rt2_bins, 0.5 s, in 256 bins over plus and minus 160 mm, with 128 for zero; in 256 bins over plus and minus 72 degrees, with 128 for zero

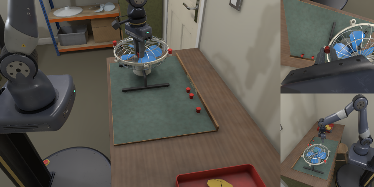R 469 140 1039, 1 0 -100, -60 80 -1, 18. Base. Camera 474 -633 1465, -1 77 -64, 100 -2 -4

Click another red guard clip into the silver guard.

0 58 163 127 128 128 128 254 128 128 128
